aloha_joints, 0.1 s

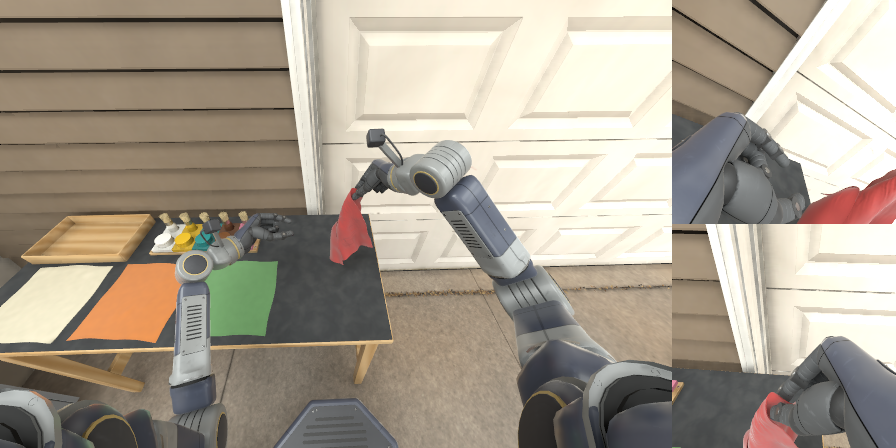R joints 33 63 -52 105 44 -84 72, 555 -71 328, 16 57 -81, 97 -23 4, 0, tips 12 39 125, 17 50 125, 6 45 63, -10 43 56, -22 42 51. L joints 30 13 -18 100 65 -60 24, 543 114 224, 21 -94 -28, -98 -21 -2, 18, tips 15 -24 124, 15 -70 125, 6 -43 74, -10 -41 66, -21 -39 60. Torso joints 610. Base. Camera 114 -3 672, 70 -3 -72, -4 -100 0
[0.518, 0.230, -0.312, 1.741, 1.126, -1.046, 0.422, 0.18, 0.015, -0.024, 0.124, 0.015, -0.070, 0.125, 0.006, -0.043, 0.074, -0.010, -0.041, 0.066, -0.021, -0.039, 0.060, 0.582, 1.104, -0.913, 1.840, 0.765, -1.459, 1.255, 0.00, 0.012, 0.039, 0.125, 0.017, 0.050, 0.125, 0.006, 0.045, 0.063, -0.010, 0.043, 0.056, -0.022, 0.042, 0.051, 0.610, 0.000, 0.000, 0.000]

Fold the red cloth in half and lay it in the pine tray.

[0.575, 0.253, -0.326, 1.705, 1.178, -1.139, 0.348, 0.18, 0.015, -0.024, 0.124, 0.015, -0.069, 0.125, 0.006, -0.043, 0.073, -0.010, -0.041, 0.066, -0.021, -0.039, 0.060, 0.582, 1.167, -0.876, 1.791, 0.895, -1.489, 1.132, 0.00, 0.016, 0.056, 0.120, 0.019, 0.037, 0.120, 0.006, 0.045, 0.063, -0.010, 0.043, 0.056, -0.021, 0.041, 0.051, 0.609, 0.000, 0.000, 0.000]
